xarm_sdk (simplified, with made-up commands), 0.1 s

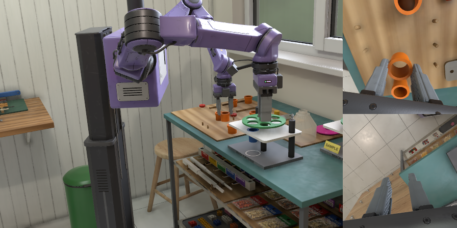R 454 -354 266, 0 -1 -100, -6 100 -1, 32. L 355 285 81, 0 0 -100, 99 15 0, 42. Base. Camera 324 -1486 634, -11 95 -30, 99 10 -7
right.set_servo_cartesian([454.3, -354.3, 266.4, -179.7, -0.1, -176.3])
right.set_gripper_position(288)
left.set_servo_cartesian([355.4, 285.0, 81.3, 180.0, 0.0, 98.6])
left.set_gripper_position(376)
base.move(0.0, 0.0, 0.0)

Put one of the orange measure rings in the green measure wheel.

right.set_servo_cartesian([454.9, -355.1, 265.9, -179.7, -0.1, -176.3])
left.set_servo_cartesian([371.6, 228.8, 114.2, 179.9, 0.0, 93.2])
left.set_gripper_position(286)
